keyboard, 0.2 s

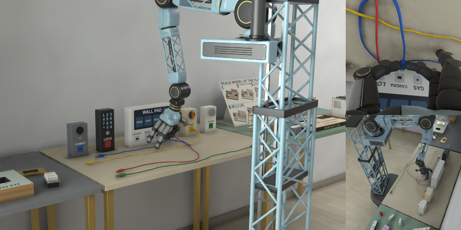R -33 604 2398, -25 94 24, -66 1 -75, 9, tips 0 -18 157, 30 91 178, 0 14 160, -30 91 178. Base. Camera 638, 0 20 98, 100 -1 0

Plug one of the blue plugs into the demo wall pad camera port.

> a4 r1 w6 j1 x9 thumb 0 -4 3 index 0 3 -1 middle 0 7 6 ring 0 3 -1
